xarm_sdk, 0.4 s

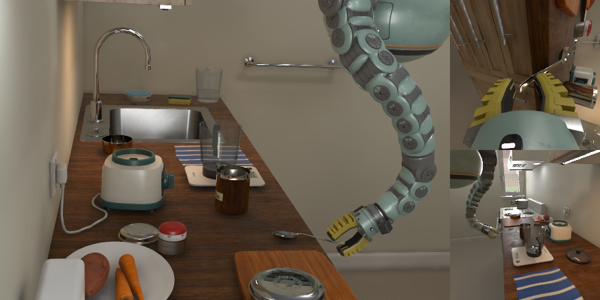R 311 76 895, 61 -54 -58, 42 -39 82, 32. Camera 1712 709 1563, -78 -55 -29, -59 81 6
arm.set_servo_cartesian([310.8, 76.2, 894.7, 125.2, -0.7, 48.2])
arm.set_gripper_position(316)

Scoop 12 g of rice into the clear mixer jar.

arm.set_servo_cartesian([316.8, 71.6, 895.7, 125.2, -0.8, 48.1])
arm.set_gripper_position(301)
